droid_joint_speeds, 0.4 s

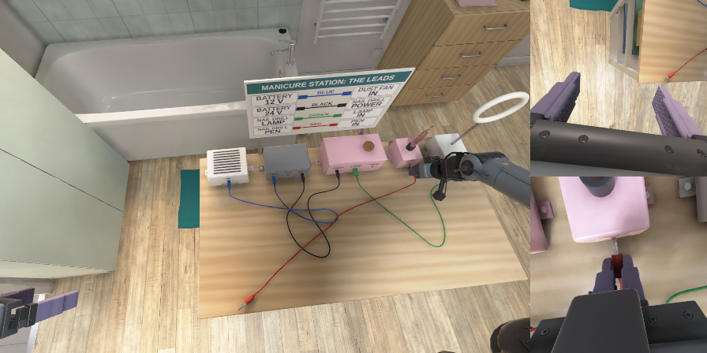R joints 24 72 -65 60 -25 4 90, 401 -686 889, 37 -9 -92, -23 -97 0, 13. L joints 105 97 -97 134 -80 11 -72, 328 376 1215, 16 -27 -95, -37 -91 20, 94. Torso joints 696. Base. Head -19 66. Camera 216 -20 1726, 38 -13 -91, -33 -94 0

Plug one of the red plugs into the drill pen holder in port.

[0.14, -0.12, 0.00, -0.20, -0.12, 0.03, -0.10, 1.00, 0.00, -0.01, 0.00, 0.00, 0.00, 0.00, 0.00, 0.00, 0.000, 0.000, 0.000, 0.000, 0.00, 0.00]
